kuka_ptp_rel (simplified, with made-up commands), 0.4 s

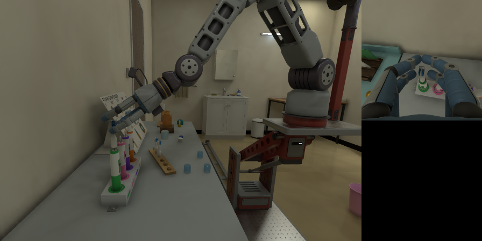R joints 67 44 101 26 -23 75, 501 -732 231, 16 -82 -55, -98 -17 -3, 0, tips 18 -7 146, 18 7 146, -18 20 147, -18 -20 147. Torso joints 494. Camera 1013 -575 347, -98 6 -21, 5 100 2

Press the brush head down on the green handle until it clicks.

PTP_REL {A1 -3.66, A2 -0.34, A3 -0.35, A4 23.54, A5 -3.83, A6 -15.99}
